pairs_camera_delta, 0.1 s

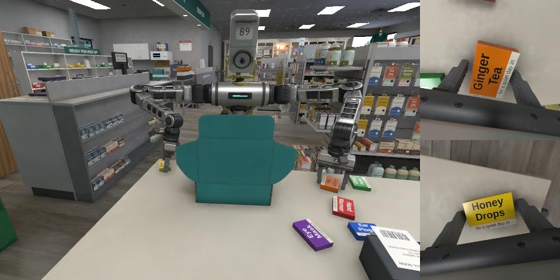R -204 112 945, -25 93 28, -22 -33 92, 89. L 464 165 800, 0 94 34, -83 -19 52, 72. Base. Camera 446, 0 -94 -35

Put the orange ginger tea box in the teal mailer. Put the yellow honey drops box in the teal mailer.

R: position x=+0 y=+0 z=+0 rotation rx=+0.1 ry=+0.0 rz=+0.0 grip=-3 | L: grip=-3 | base forward=+0 left=+0 turn_left=+0.0
